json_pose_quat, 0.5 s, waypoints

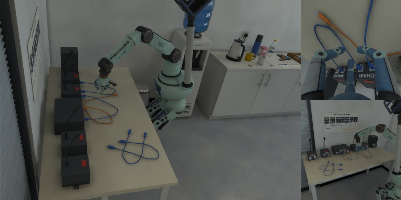R 539 174 837, 1 -33 -95, 92 37 -11, 36, tips 0 -26 146, 23 13 147, -23 12 146. Base. Camera 838 1740 1821, -34 -77 -54, -94 31 14
{"arm": {"position": [0.539, 0.174, 0.837], "rotation": [0.097, 0.547, 0.820, -0.134], "gripper": 0.036, "thumb": [0.000, -0.026, 0.146], "index": [0.023, 0.013, 0.147], "middle": [-0.023, 0.012, 0.146]}, "base": [0.000, 0.000, 0.000]}

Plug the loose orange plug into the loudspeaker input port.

{"arm": {"position": [0.505, 0.161, 0.837], "rotation": [0.048, 0.765, 0.631, -0.119], "middle": [-0.024, 0.012, 0.147]}}
